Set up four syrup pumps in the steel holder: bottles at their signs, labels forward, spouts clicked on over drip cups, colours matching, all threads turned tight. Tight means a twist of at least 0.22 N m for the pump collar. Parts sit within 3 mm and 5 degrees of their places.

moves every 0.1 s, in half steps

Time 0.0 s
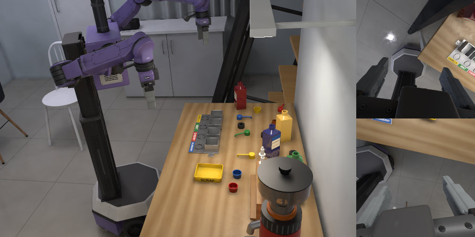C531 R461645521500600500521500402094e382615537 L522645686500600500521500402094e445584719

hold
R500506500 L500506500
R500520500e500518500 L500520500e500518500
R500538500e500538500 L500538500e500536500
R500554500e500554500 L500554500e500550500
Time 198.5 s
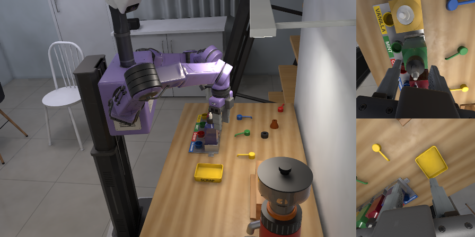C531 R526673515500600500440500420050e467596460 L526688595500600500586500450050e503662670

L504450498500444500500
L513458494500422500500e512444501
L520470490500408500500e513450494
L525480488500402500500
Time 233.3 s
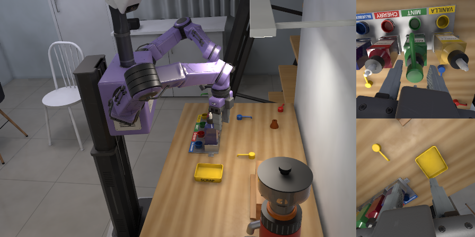C531 R526673515500600500440500420050e467596460 L526683596500600499543501590046e498621675

R528500475500468500500 L506456504
R549500458500444500500 L529444515
R564500444500424500500e526546476 L556442528
R574500437500412500500e531552476 L585454543
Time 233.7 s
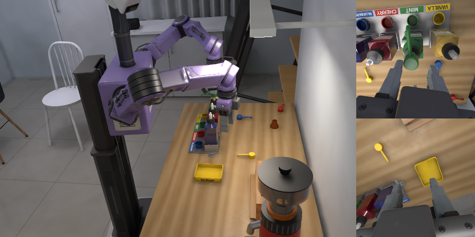C531 R533673509500600500462500407050e469600458 L530676597500600499543501590046e497618675

R577500434500408500500e531550481 L602472555
R566500443499420498500e527542487 L602508555
R551500455499438498500 L594544552
R532500474499462498500 L576582543502500499500
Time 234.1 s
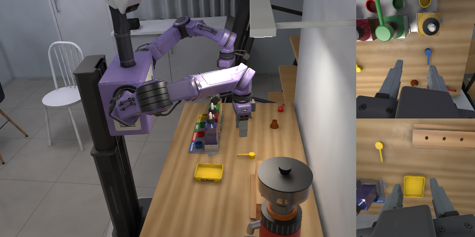C531 R543673501500600500503500400050e474607455 L544674605499600499543501590046e498620675

R515500486 L561608535e521556498
R505500496500492500500 L549626527e521564498
L540634523e518568500
L533638517e518566496
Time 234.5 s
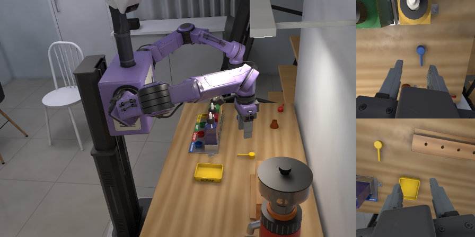C531 R546673498500600500515500401050e475608455 L554690610499600500543501590046e501629674

L529636515e518566491
L520620510
L512598507
L506562504
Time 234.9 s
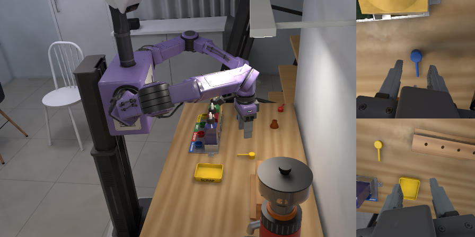C531 R546673498500600500515500401050e475608455 L559712613499600500543500590046e504639673

hold
L500512500
hold
hold
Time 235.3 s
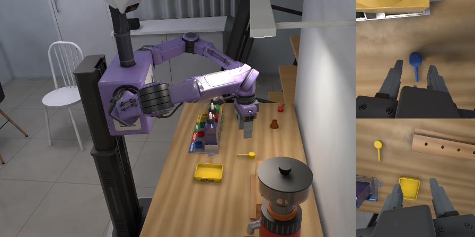C531 R546673498500600500515500401050e475608455 L559716613500600500543500590046e504640673

hold
L500520500
L499538498
L499552498
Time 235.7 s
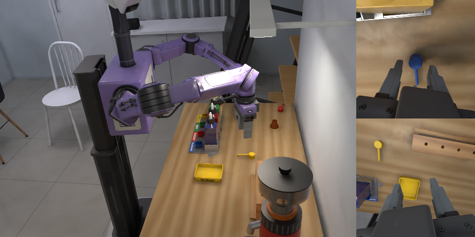C531 R546673498500600500515500401050e475608455 L559720613500600500543500590046e504641672

L499554498
L500544500
L500532500
L498520501
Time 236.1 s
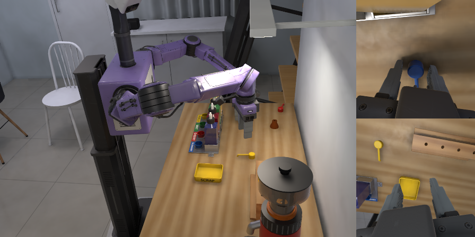C531 R546673498500600500515500401050e475608455 L559727613500600500543500590046e505644671

L500510500500502500460
L500504500500502500460
L500500500500500500473
hold
L500498500
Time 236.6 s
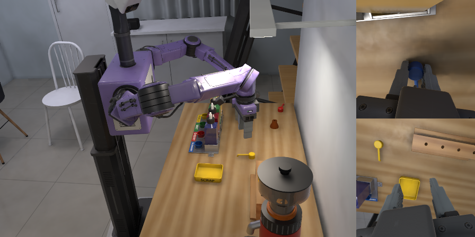C531 R546673498500600500515500401050e475608455 L559727613500600500544500590027e505645671

L497478499500492500500e496494506
L496452495500478500500e495482507
L490424485500454500500e495466507
L483408475500430500500
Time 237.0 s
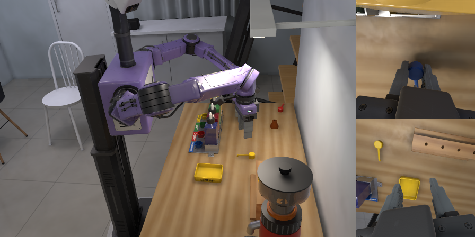C531 R546673499500600500515500401050e475608455 L558722612500600500534500594027e505642672

L478396468500410500500
L476392465500400500500
L474390464501394502500
L472390460501394502500e493420481
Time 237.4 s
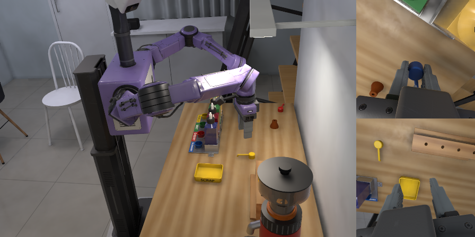C531 R546673498500600500515500401050e475608455 L554703606500600500476501597027e504631671

L469392459501392502500e491422478
L467394454501392502500e489420472
L463400447500392500500e488418466
L458406441500392500500e484414459
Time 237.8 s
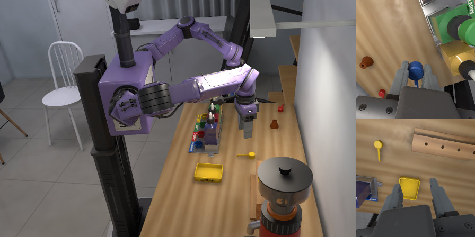C531 R546673499500600500515500401050e475608455 L549686599500600500425500567027e502618667

L452416432500392500500e483414451
L447428423501392502500e481416443
L442442417501392502500
L439456412500392500500
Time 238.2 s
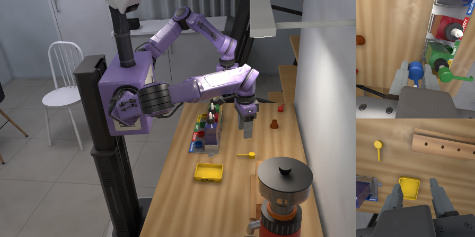C531 R546673499500600500515500401050e475608455 L541674586500600500401500513027e500604658

L435468407498392501500
L433480404498392501500e471432414
L430488403498392501500e468440407
L430496403500392500500e465444401
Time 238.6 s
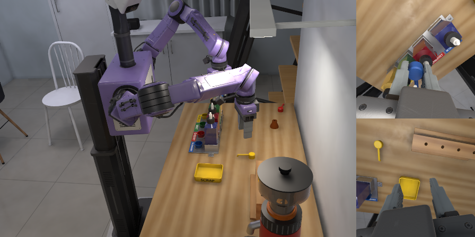C531 R546673498500600500515500401050e475608455 L530671571500600500411500455027e495592644

L434498405500396500500
L438500410500402500500
L448500425498418501500
L459502442497436499500
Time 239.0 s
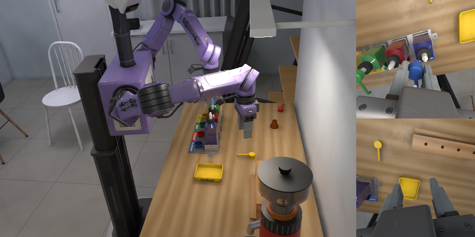C531 R546673498500600500515500401050e475608455 L521671557500600501445501417027e488585628

L474502466498460501500
L488500484
hold
hold
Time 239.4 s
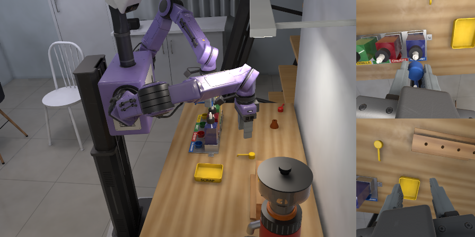C531 R546673498500600500515500401050e475608455 L518671554500600500456500410027e485583623

hold
L500522500499500498500
L500542500
L501552502501500497500e514514489
L500546500
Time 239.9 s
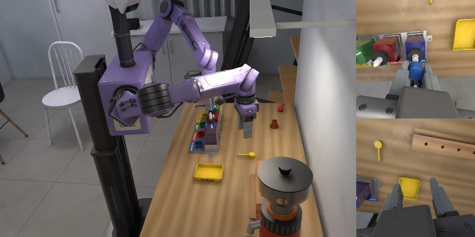C531 R546673498500600500515500401050e475608455 L518675553500600500456500410027e487584622

L500538500
L500532500
L500530500
L500530500
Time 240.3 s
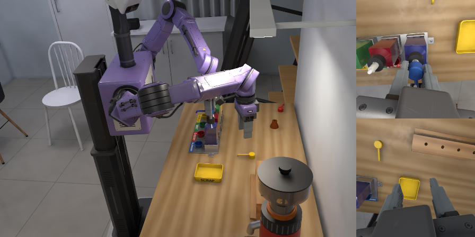C531 R546673498500600500515500401050e475609455 L519682554501600500456501410027e488586620

L500528500
L500534500
L500534500
L500530500
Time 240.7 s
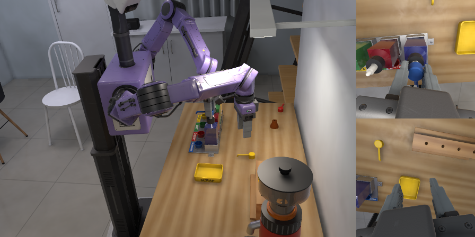C531 R545673499500600500515500401050e475608455 L519683554502600500456500410027e489586620

L500516500
L500500500
L500492500
L500486500
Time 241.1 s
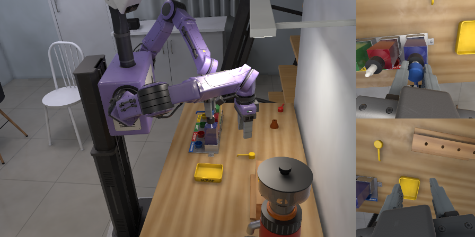C531 R546674498500600500515500401050e475609455 L519683553501600500456500410027e488586620

L498484501
hold
hold
hold
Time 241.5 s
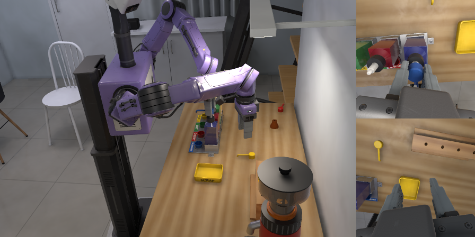C531 R546673498500600500515500401050e475609455 L519681553501600500456501410027e488586620

hold
L500506500
L498512501
L498512501
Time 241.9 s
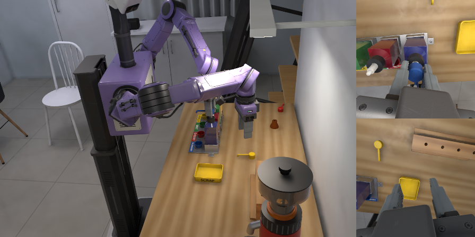C531 R546673498500600500515500401050e475608455 L519682553501600500456501410027e488586620

hold
hold
L500502500500498500519
hold
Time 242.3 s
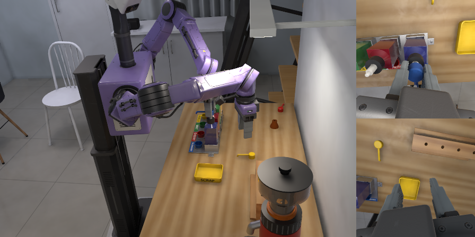C531 R546673498500600500515500401050e475608455 L519683553501600500456501410039e488586620

hold
hold
L498496501
L500480500
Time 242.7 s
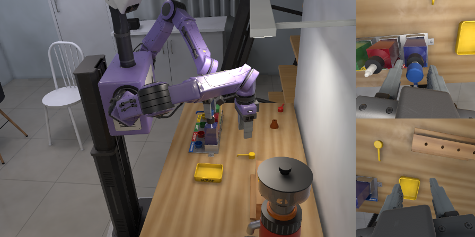C531 R546673498500600500515500401050e475609455 L519683553501600500457501410046e488586619

L505462497
L526460485498500496500
L552468470497500495500e514514489
L582482453496500491500e530530470
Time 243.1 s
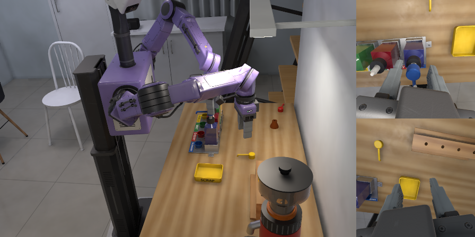C531 R546673499500600500515500401050e475609455 L523677551503600499457501410046e488586620

L603496443495500489500
L612516439494500487500
L609540440493500486500
L596568446493498486500
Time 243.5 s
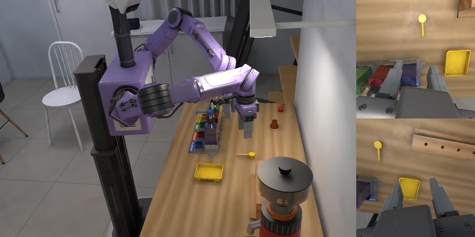C531 R546673498500600500515500401050e475608455 L541680541509600496457500410046e494594612

L584590453493498486500
L568608460491498486500e538574455
L558620468490500485500e542580468
L548626475492500484500e546586480
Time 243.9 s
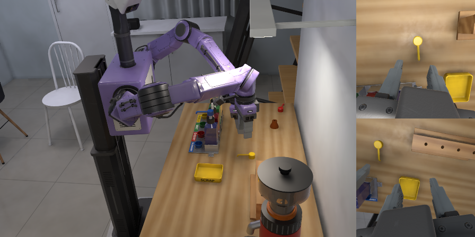C531 R546673498500600500515500401050e475608455 L552697535516598493458500409046e501606604

L541624475492500484500e546594489
L533606482494500487500e539588494
L524586486495500489500e530574497
L515554490
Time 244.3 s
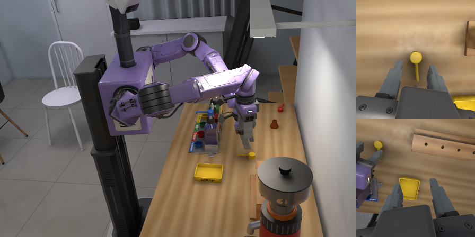C531 R546673498500600500515500401050e475609455 L557714532522597490458500409046e508620602

hold
hold
hold
hold
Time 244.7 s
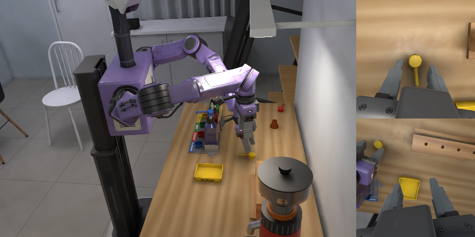C531 R546673498500600500515500401050e475609455 L558716532524597489458500409046e508623602

L504520498
L508538498
L510552497e511548495
L512552497e513554500
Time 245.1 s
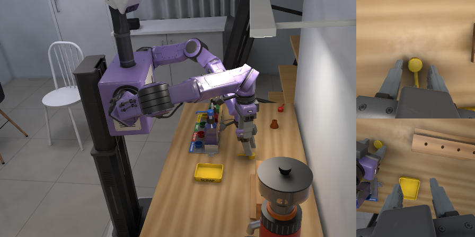C531 R546673498500600500515500401050e475609455 L559720532523597489458500409046e509626601

L510544497
L507530497
L505518497
hold
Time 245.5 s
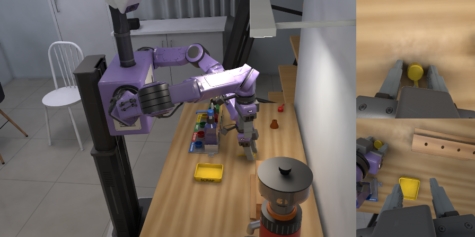C531 R546673498500600500515500401050e475608455 L560726531523597489458500409046e510633601

L502504499
L500502500
hold
L500500500500500500460
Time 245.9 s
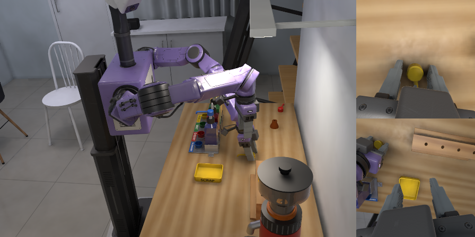C531 R546673498500600500515500401050e475608455 L560727531524597489458500409040e510633600

L500500500500500500460
L500500500500500500473
hold
L498496501
L493474503
L487444506
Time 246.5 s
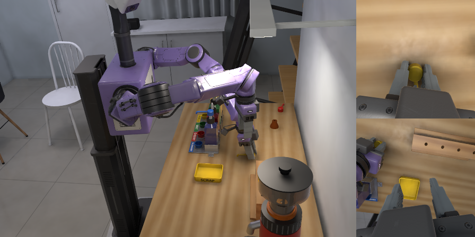C531 R546673498500600500515500401050e475608455 L560726531524597489458500409027e510632600

L478408510
L473382513e490412538
L469366515500502500500e486408545
L468360516e482410549
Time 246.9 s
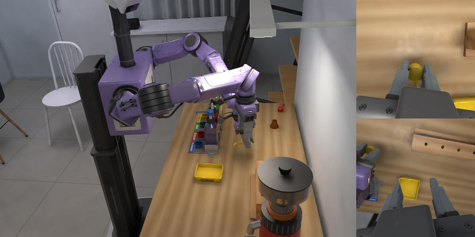C531 R546673498500600500515500401050e475608455 L556710533524596489458500409027e509619606

L468358520
L465360528
L462366545
L460376564e466422581
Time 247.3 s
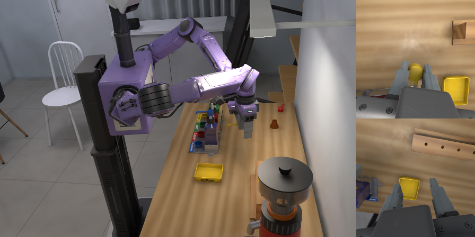C531 R546673498500600500515500401050e475608455 L551687537524596489458500409027e504604614

L459396589501502502500
L459418609
L461444626
L462464636e458466629
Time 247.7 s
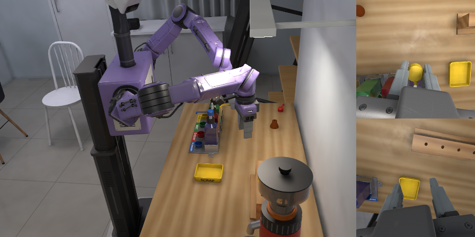C531 R546673498500600500515500401050e475608455 L546674550524596488457500410027e498594631

L464482642e458480634
L465492644e455494635
L466498645e448504634
L466500645e440514634
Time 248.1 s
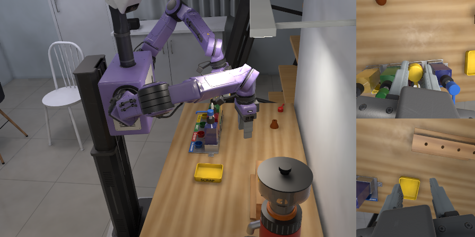C531 R546673498500600500515500401050e475608455 L539670575524596488457500410027e491591653

L466500645e433526633
L466502645e428538631
L466502645e421552630
L466502641501502502500e423576629
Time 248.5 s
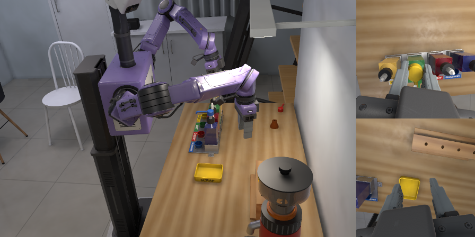C531 R546673498500600500515501401050e475609455 L535670595524596488457500410027e479597674

L470502621e434588612
L476504596e450590589
L484504563e469566555
Le484538528
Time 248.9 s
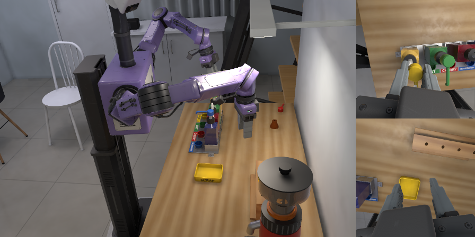C531 R546673499500600500515500401050e475608455 L530670615523596487456499410027e470610690

hold
hold
hold
hold
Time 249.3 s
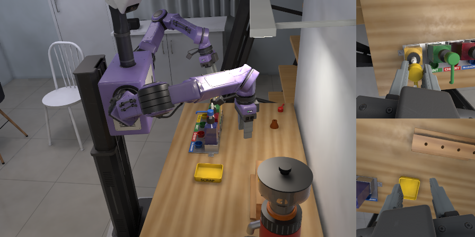C531 R546673498500600500515500401050e475608455 L529670616523597488456500410027e469612691

hold
R500500500 L506522499502500499500
L512542497
L512550497
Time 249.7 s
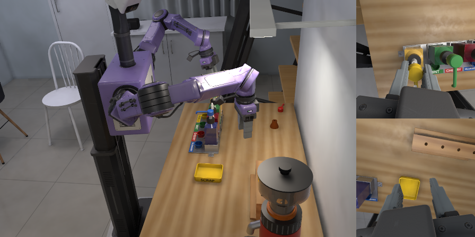C531 R546673498500600500515500401050e475608455 L530674616523597489456500410027e470612691

L508544498
L503536501
L498532501
L500530500
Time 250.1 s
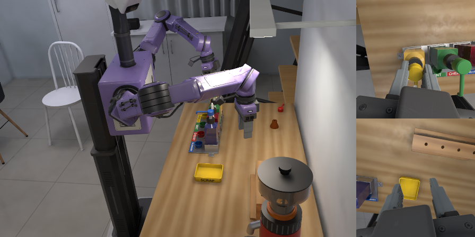C531 R546673498500600500515500401050e475608455 L531680616523597489456500410027e472613691

L502530499
L502528499
L502532499
hold
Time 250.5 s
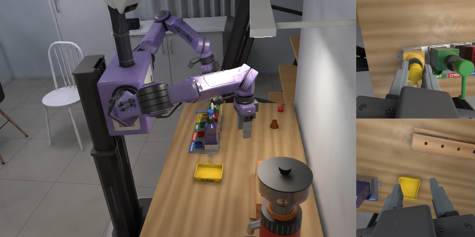C531 R545673498500600500515500401050e475608455 L531682616525596489456501410027e473613691

hold
L501518502e504508500
L501504502e501506502
L499496503
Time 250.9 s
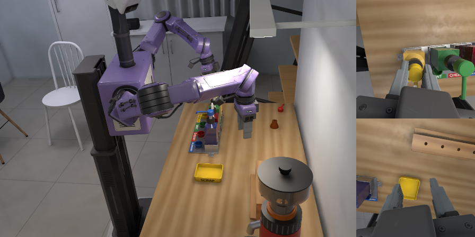C531 R545673498500600500515500401050e475609455 L531682616525596489456501410027e472614691

L499490503
L498488501
hold
hold
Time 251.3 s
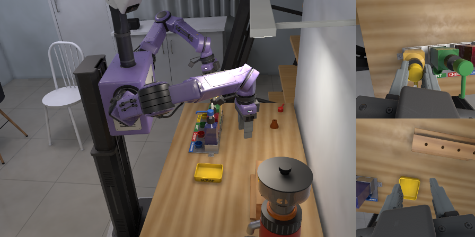C531 R546673499500600500515500401050e475609455 L531681616524597489456500410027e472614691

hold
hold
hold
L500504500
L500508500
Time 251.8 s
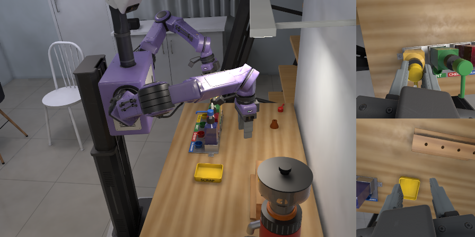C531 R546673499500600500515500401050e475608455 L531681616524597489456500410027e472613691

hold
L498504501
hold
L498500501500500500519
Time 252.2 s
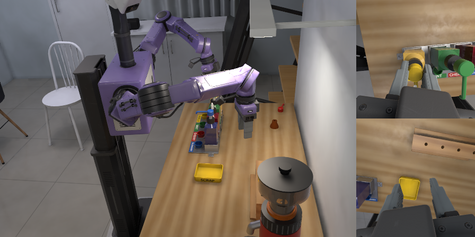C531 R546673498500600500515500401050e475608455 L531682616524596489456501410027e472614691

hold
hold
hold
L500498500
L500482500499494498500
